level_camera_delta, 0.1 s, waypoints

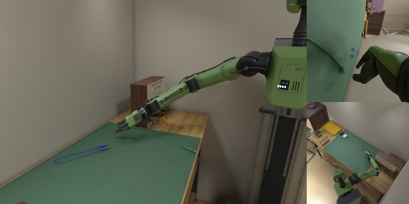R -182 426 914, -83 53 18, -26 -8 -96, 10, tips 15 30 124, 15 65 125, 7 44 74, -10 40 66. Base. Camera 478, 0 28 96, 100 -1 0

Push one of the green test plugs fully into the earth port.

R511531505496501497501t500500500i500499500m500500500r500500500 B500500500
